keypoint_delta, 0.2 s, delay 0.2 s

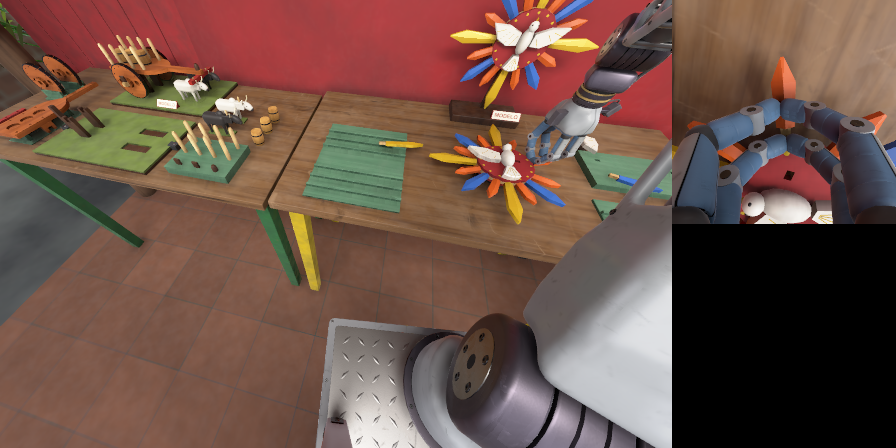R 548 396 491, 6 100 2, 13 2 -99, 0, tips 18 -9 142, 18 4 141, -18 7 143, -18 -4 143. Base. Camera 1299, 0 83 56, 100 0 0

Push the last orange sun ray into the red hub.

R495501499499499514502499487t500491504i500509506m500502503r500497504 B500500500
